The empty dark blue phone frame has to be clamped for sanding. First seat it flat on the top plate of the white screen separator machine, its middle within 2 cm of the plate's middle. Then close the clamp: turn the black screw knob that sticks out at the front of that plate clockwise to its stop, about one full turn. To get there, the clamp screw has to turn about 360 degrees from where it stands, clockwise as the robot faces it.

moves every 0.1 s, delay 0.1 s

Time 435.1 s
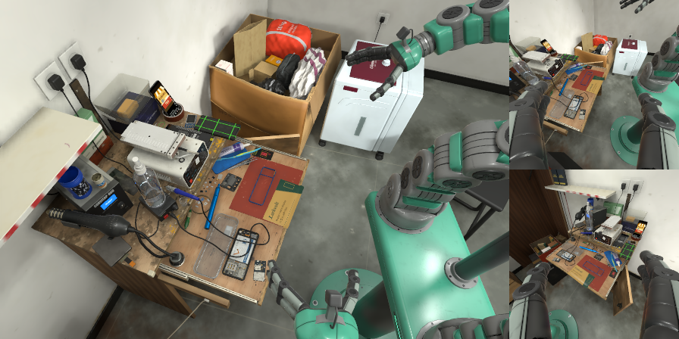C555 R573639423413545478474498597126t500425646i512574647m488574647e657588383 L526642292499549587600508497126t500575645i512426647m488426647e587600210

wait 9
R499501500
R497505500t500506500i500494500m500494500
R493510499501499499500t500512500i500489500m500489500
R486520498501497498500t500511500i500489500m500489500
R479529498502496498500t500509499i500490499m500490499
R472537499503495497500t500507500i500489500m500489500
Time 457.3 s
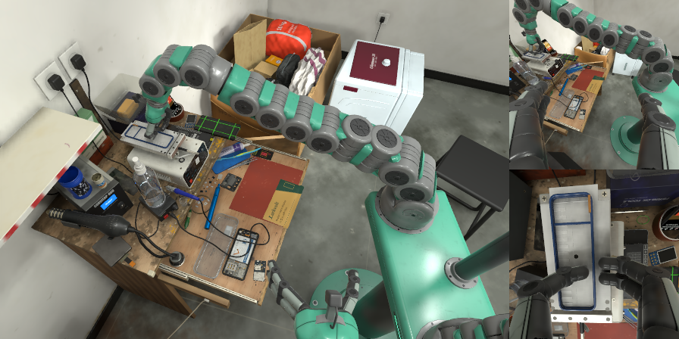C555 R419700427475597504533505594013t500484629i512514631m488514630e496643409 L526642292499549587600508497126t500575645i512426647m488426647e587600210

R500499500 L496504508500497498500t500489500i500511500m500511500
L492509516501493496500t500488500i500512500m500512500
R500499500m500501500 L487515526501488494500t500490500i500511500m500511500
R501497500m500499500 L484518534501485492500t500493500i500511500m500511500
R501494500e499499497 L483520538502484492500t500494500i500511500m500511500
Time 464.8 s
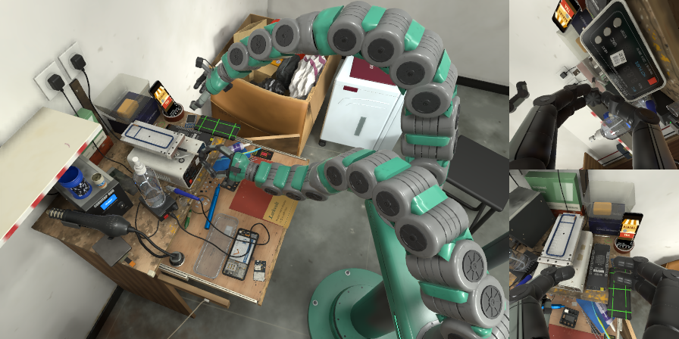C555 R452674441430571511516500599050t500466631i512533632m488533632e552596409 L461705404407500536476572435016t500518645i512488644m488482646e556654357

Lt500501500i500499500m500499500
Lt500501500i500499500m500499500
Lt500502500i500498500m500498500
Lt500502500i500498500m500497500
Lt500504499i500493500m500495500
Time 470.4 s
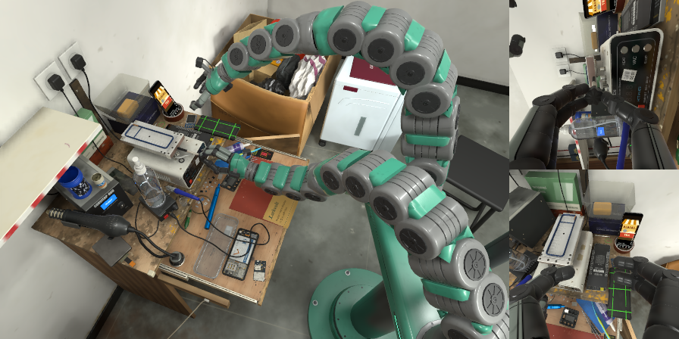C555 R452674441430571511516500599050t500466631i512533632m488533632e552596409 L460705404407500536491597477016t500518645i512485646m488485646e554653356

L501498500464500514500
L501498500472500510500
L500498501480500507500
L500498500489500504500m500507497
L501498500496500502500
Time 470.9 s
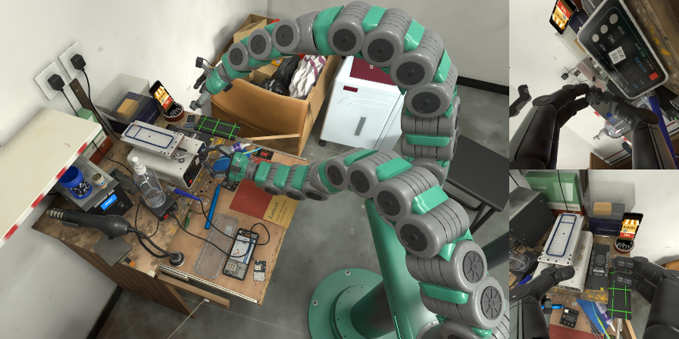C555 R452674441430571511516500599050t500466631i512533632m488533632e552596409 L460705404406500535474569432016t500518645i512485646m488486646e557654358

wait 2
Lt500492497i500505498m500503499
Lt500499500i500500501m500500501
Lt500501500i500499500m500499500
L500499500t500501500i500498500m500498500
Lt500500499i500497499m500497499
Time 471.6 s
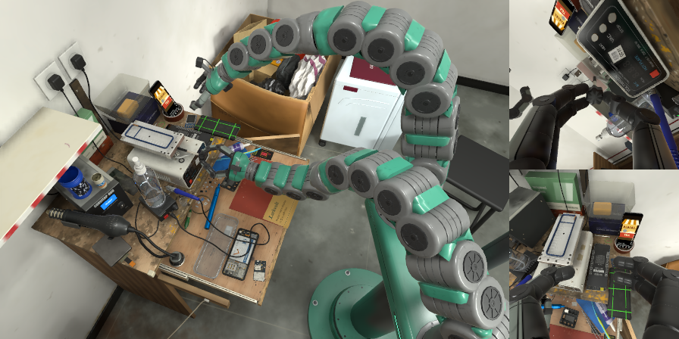C555 R452674441430571511516500599050t500466631i512533632m488533632e552596409 L461704404406500535474568431019t500521646i512484646m488486646e557653358

Lt500501499i500496500m500496500
Lt500504499i500493500m500493500
Lt500505500i500494501m500493501
hold
Lt500500501m500497501
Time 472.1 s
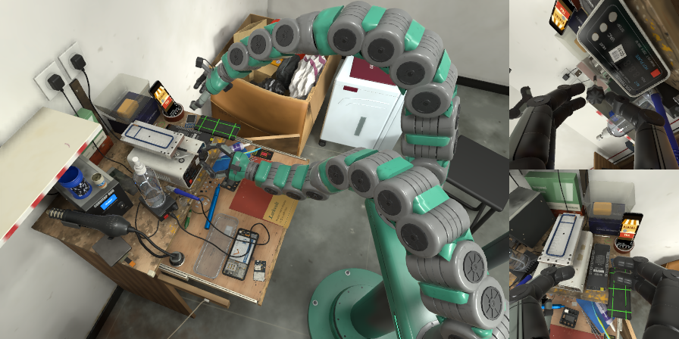C555 R452674441430571511516500599050t500466631i512533632m488533632e552596409 L460704404406500535474567431030t500525645i512478646m488479646e557653358

L502501499t500504500i500493500m500493500
L506500498t500505500m500493500
L512499496m500494500
L520498493
L526498490503500499500
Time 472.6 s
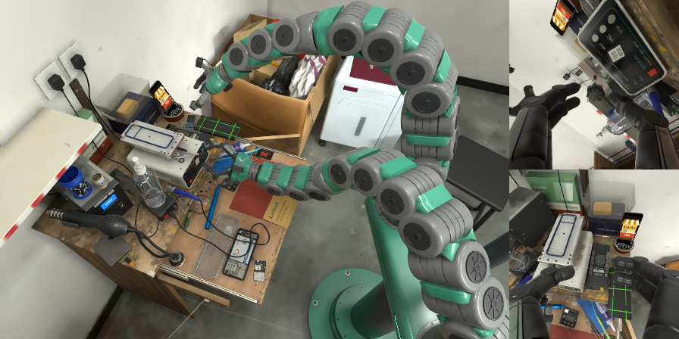C555 R452674441430571511515500599050t500466631i512533632m488533632e552596409 L463704403407500536474567431043t500531646i512471647m488471646e559652358

L530497488508499497500e519488497
L529494489511499496500
L526493491512499495500
L519492493510499496500
L513494495
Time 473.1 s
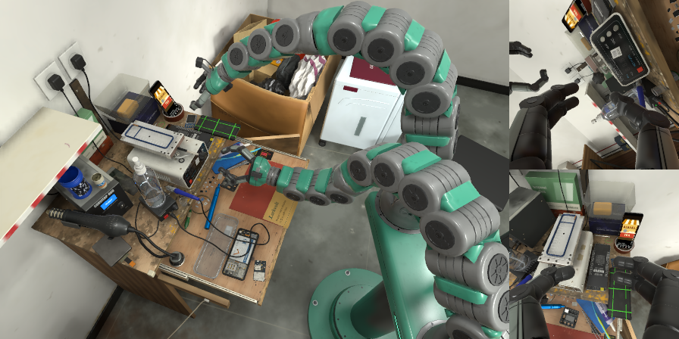C555 R452674441430571511515500599050t500466631i512533632m488533632e552596409 L478701397407500536478578441045t500532646i512470647m488470646e569646356

L507497497502500499500
L503499499501500500500
hold
hold
hold
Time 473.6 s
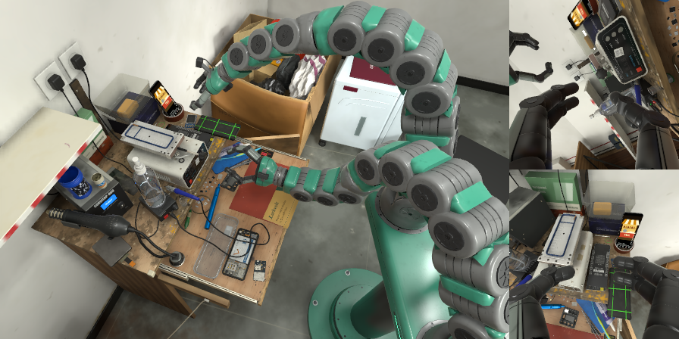C555 R452674441430571511516500599050t500466631i512533632m488533632e552596409 L482699396407500535479581445045t500532646i512470647m488470646e572643355

hold
hold
hold
hold
hold
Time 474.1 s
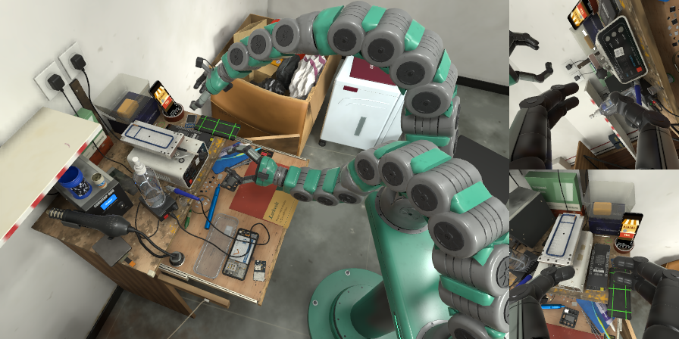C555 R452674441430571511516500599050t500466631i512533632m488533632e552596409 L482699396406500535479581445045t500532646i512470647m488470646e572643355

hold
hold
hold
hold
hold
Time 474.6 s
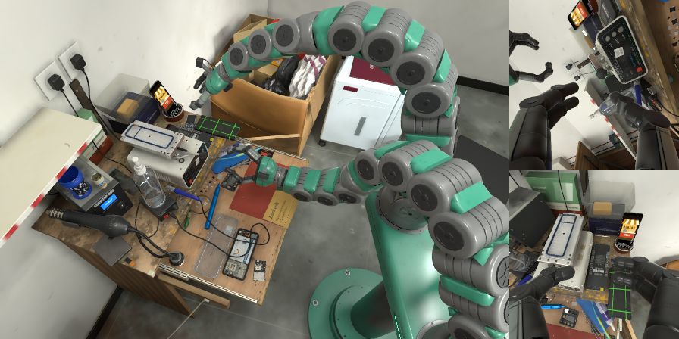C555 R452674441430571511516500599050t500466631i512533632m488533632e552596409 L482699396406500535479581445045t500532646i512470647m488470646e572643355

done
